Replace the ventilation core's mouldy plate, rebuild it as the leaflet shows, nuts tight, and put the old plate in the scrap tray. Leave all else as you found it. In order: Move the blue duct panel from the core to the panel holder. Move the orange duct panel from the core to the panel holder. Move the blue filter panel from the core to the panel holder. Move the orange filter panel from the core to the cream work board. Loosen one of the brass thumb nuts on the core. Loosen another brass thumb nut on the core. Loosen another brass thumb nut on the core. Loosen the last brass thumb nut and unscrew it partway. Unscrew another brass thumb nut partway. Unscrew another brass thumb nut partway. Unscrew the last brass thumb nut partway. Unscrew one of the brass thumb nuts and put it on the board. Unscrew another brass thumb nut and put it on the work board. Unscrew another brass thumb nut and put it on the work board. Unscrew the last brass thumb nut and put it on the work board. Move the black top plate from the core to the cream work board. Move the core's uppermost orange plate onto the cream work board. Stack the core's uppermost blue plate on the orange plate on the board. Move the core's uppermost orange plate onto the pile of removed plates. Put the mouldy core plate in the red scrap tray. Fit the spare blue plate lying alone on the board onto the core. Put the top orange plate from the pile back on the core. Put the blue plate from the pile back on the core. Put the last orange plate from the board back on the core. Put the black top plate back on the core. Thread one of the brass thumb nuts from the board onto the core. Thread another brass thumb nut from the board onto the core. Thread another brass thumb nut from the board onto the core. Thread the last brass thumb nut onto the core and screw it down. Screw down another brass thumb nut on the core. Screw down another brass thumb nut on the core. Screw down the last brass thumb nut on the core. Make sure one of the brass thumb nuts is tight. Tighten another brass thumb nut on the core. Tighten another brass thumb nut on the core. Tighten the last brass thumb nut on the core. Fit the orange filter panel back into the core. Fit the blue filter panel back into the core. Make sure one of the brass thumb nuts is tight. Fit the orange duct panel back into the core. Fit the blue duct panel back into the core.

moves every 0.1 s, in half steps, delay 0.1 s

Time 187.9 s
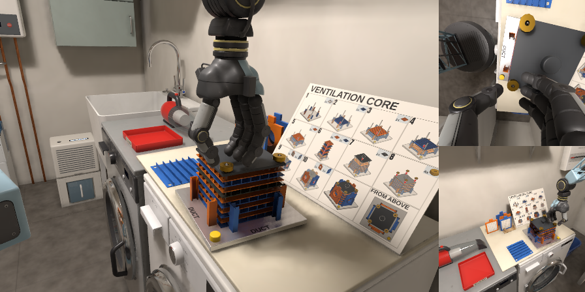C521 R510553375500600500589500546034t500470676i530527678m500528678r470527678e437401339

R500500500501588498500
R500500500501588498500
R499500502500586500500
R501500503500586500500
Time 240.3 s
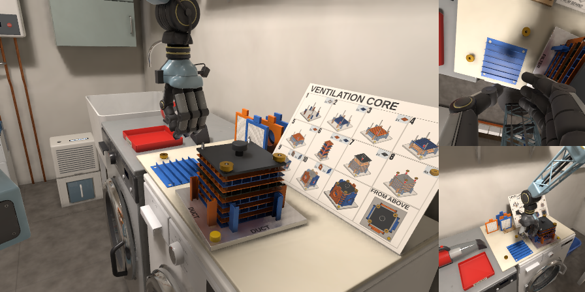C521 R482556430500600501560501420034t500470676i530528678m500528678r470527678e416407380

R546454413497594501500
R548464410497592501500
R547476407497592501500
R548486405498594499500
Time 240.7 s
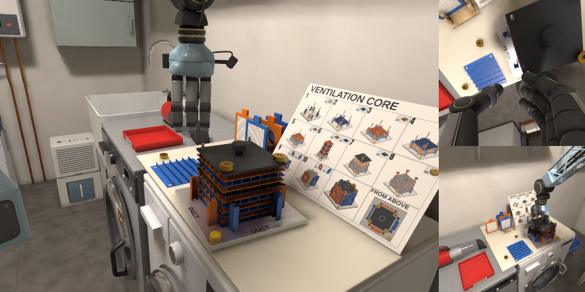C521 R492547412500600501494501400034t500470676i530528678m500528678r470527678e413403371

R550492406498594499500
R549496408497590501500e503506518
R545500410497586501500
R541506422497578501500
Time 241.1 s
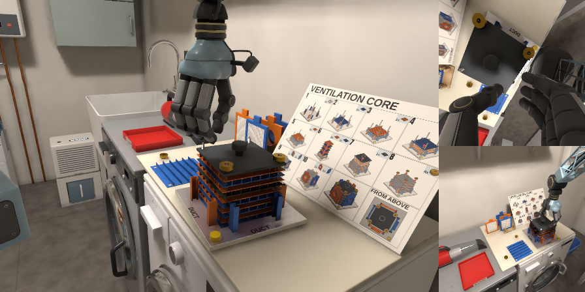C521 R502545391500600501432501427034t500470676i530528678m500528678r470527678e414403370

R535510432498568499500
R529516445498556499500
R522518457498546499500
R514522471498534499500
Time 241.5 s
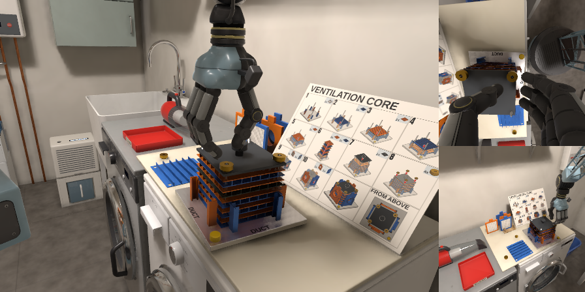C521 R509548378500600500406500467034t500470676i530528678m500528678r470527678e418406376

R507526488500520500500
R501522498500508500500
hold
hold
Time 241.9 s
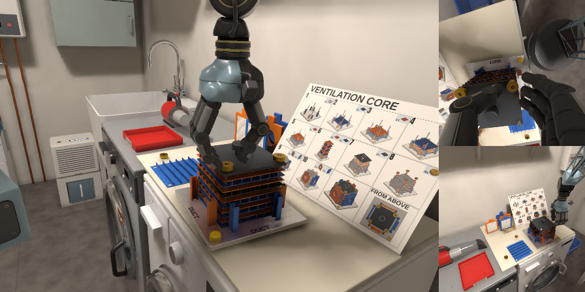C521 R511553375500600500402500480034t500470676i530528678m500528678r470527678e421409382

R500498500500500500500
hold
R500502500t500503500i500498500m500499500r500498500
R500508500t500506500i500495500m500495500r500495500
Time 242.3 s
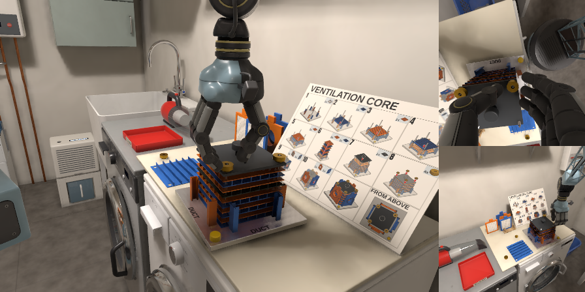C521 R511553375500600500402500480034t500470676i530528678m500528678r470527678e421409382

R500514500m500492500r500492500
R500516500t500506500i500495500m500496500r500496500
R500512500t500506500i500495500m500495500r500495500
R500508500i500495500m500501500r500496500
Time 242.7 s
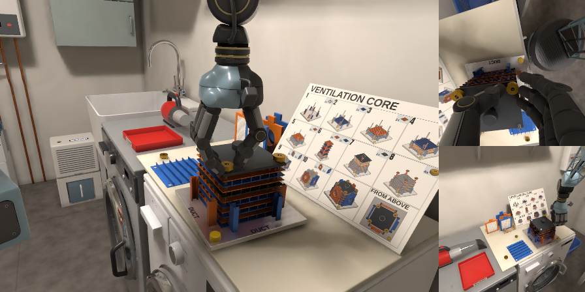C521 R510555375500600500402500480023t500477676i530522678m500523678r470521678e423410383

R502506501500496500500t500503499i500499500m500498500r500499500
R500506500500478500500t500506497i500499499m500494498r500498499
R500504500500454500500t500511495i500497498m500490497r500497498
R499502502500426500500r500496498
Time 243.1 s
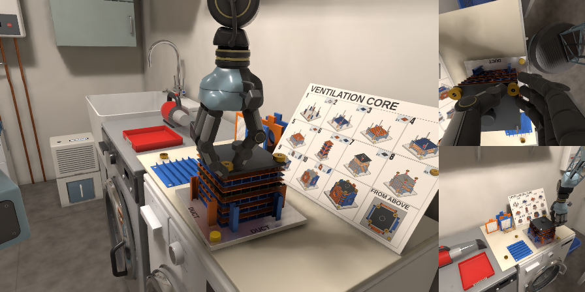C521 R511556376500600500405500469022t500479675i530519678m500525678r470518677e424410383

R497500501500408500500t500510496i500496499m500490497r500496499
R497498501500400500500m500489497
R497500501500402500500
R496500500500402500500t500509497
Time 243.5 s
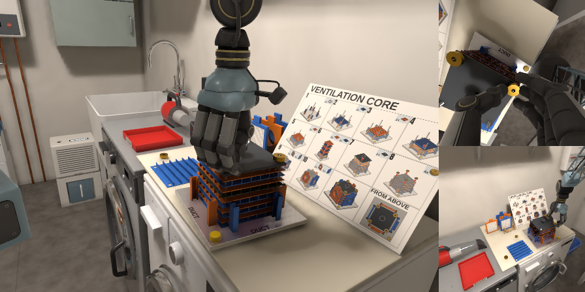C521 R511556376500600500445500416021t500480675i530515676m500524678r470514676e427407374

R497500498500402500500
R497500498500404500500
R497500498500406500500t500510497
R498500499500408500500
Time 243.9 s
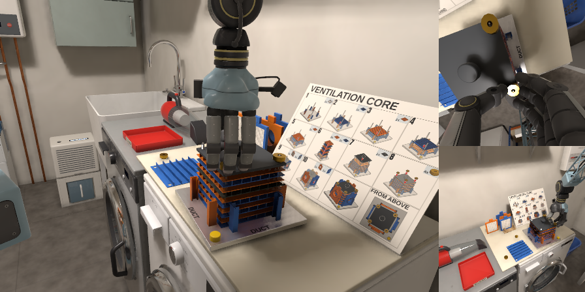C521 R510556376500600499514499401021t500480675i530514676m500524678r470514676e429404366

R499500497502408501500m500489497
R498500496502408501500
R499500497500408500500
R500500496500408500500
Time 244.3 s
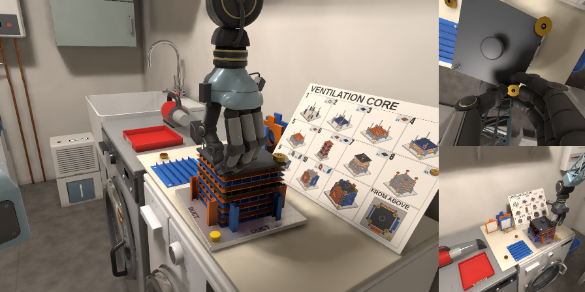C521 R510556376500600500574500433021t500480675i530514676m500524678r470514676e431403360

R500500496500410500500
R502500497500410500500
R502500497500412500500
R502500497500412500500
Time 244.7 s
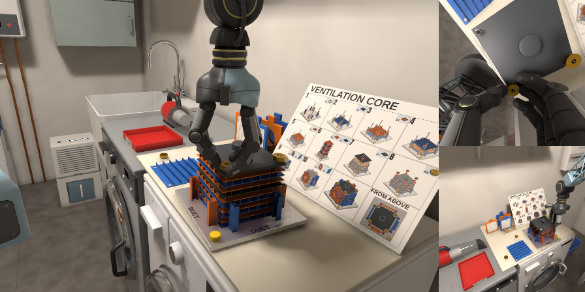C521 R509556376500600500600500494021t500480675i530514676m500524678r470514676e433402355

R502500497500412500500
R504500498500412500500
R504500498500412500500i500499500m500487496r500499500
R504500498500412500500
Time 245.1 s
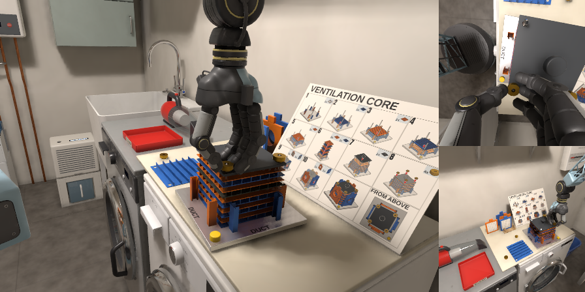C521 R509556375500600499582501557021t500480675i530514676m500524678r470514676e434402352

R505500499500410500500
R504500500500410500500
R503500499500412500500
R503502499502412501500
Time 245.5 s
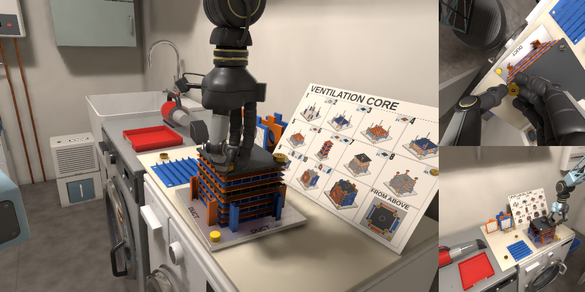C521 R510556375500600499529501596020t500480675i530514676m500524678r470513676e436402348

R503502502502412501500
R503500502500412500500
R502500501500412500500
R502500501500412500500
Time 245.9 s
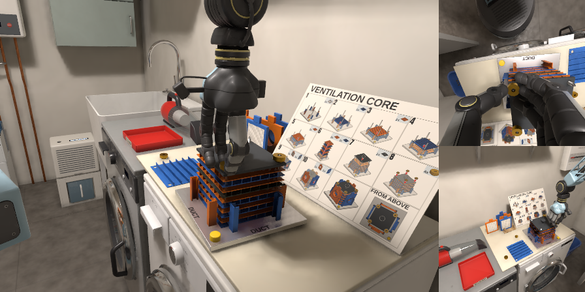C521 R510556375500600500465500594020t500480675i530514676m500524678r470513676e437402346

R502502501501412498500
R501500503501412498500
R501500503500412500500
R501502503500410500500
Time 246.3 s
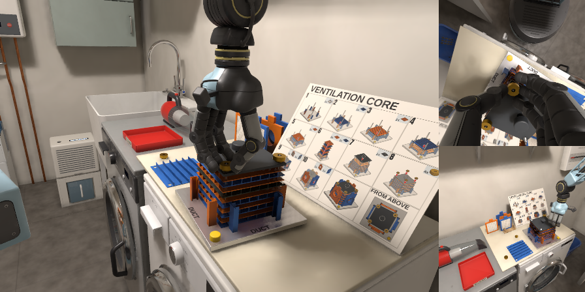C521 R511556375500600500415500552020t500480675i530514676m500524678r470513676e439402343

R499500502500410500500
R499500502500412500500
R499502502500424500500
R500500500500450500500
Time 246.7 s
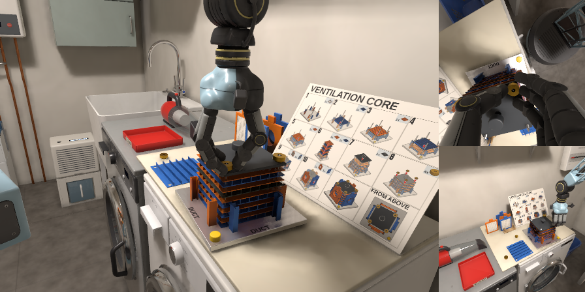C521 R511556376500600500401500489020t500481675i530514676m500524678r470513676e440402340

R498500499500474500500
R499502502500484500500
R499502502500484500500
R498500499500484500500
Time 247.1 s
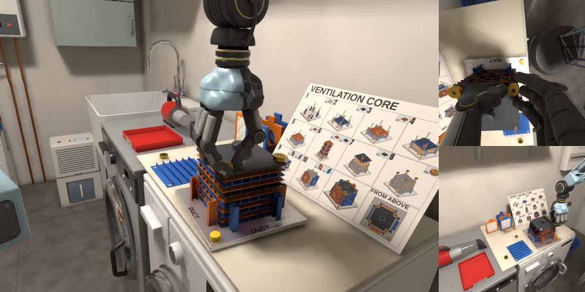C521 R511556376500600500405500468020t500481675i530514676m500524678r470513676e441402339

R498500499500484500500e509502484
R498502499500484500500e516504472
R498502499500484500500e517504466
R498502499500484500500e518506464
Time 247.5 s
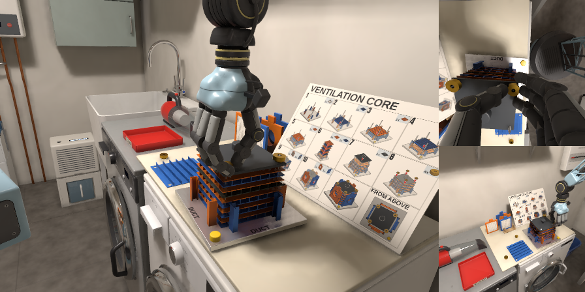C521 R511556376500600500410500457020t500480675i530514676m500524678r470513676e442402335

R498502499499484502500e519508463
R498502499499484502500e519508463
R498500499502486501500e519508463
R498500499502490501500
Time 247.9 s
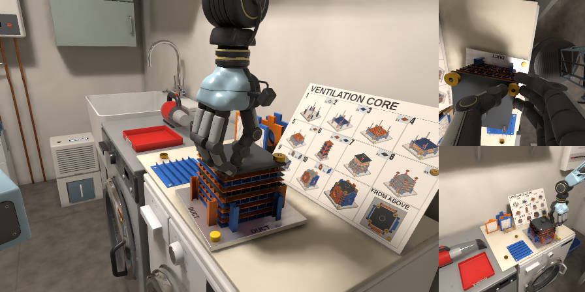C521 R511556376500600499416500446020t500480675i530514676m500524678r470513676e446404328

hold
hold
Rt500509497m500486495
Rt500507498m500489497
Rt500503499m500496499e504502493
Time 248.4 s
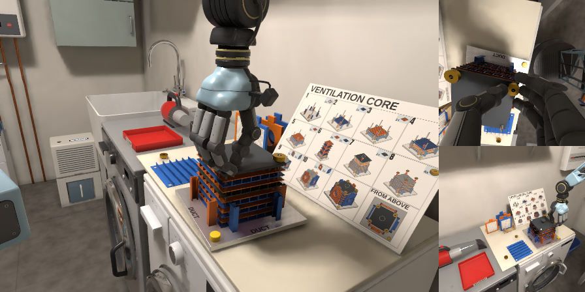C521 R511556376500600500418500443020t500480675i530514676m500524678r470513676e448404325

R500500500t500500499m500501500
Rt500499500i500501500r500501500
Ri500502500m500501500r500502500
Rt500499500m500501500
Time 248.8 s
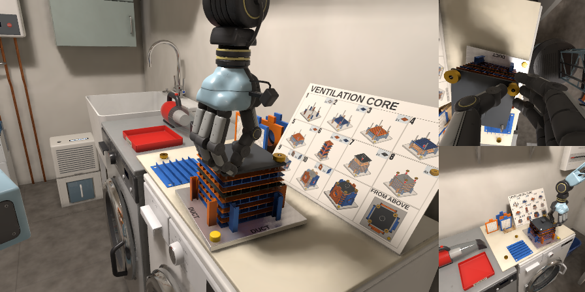C521 R511556376500600500417500444023t500479675i530514676m500526679r470513676e448404324

Rt500497500i500503500m500503500r500503500
Rt500493500i500509501m500506500r500509501
Rt500492500i500510501r500511501
Rt500494500i500509501m500502499r500510501
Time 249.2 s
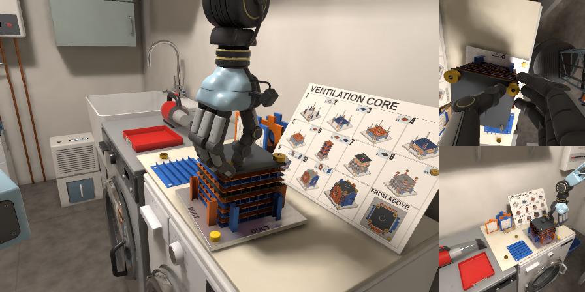C521 R511556376500600500417500444032t500475676i530520677m500530679r470519676e448404324

Rt500497500i500505501m500499499r500506501
Ri500503501m500497500r500503501
Rm500497500e501500494
hold
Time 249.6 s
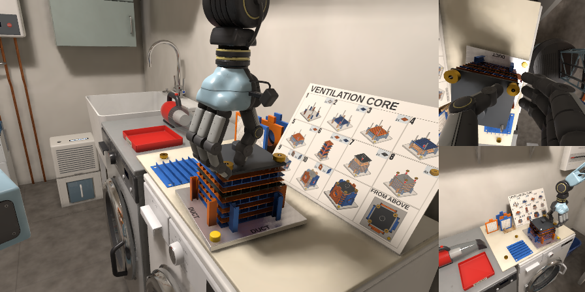C521 R511556376500600500417500444035t500470676i530527678m500529678r470527678e448404324

R500502500e506504490
Re506504490
hold
hold
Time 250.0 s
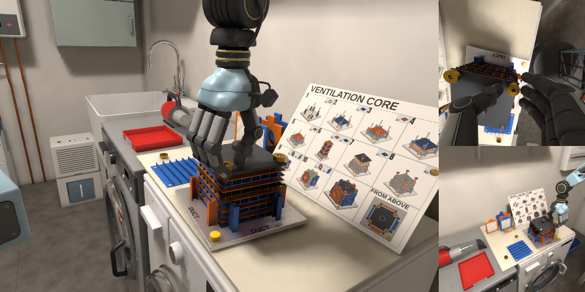C521 R511556376500600500417500444034t500470676i530527678m500528678r470527678e449405322

hold
hold
Re505502491
R498504499
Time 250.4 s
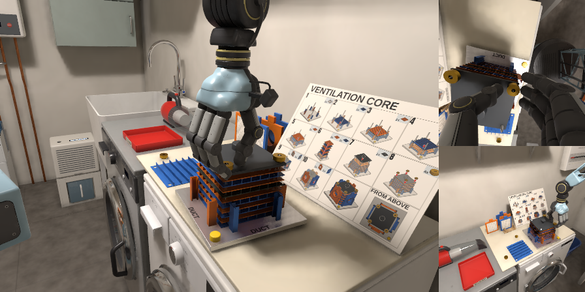C521 R511556376500600500417500444034t500470676i530527678m500528678r470527678e449405322

R499506497e512506486
R500506500e513506485
R500500500e497498505
hold
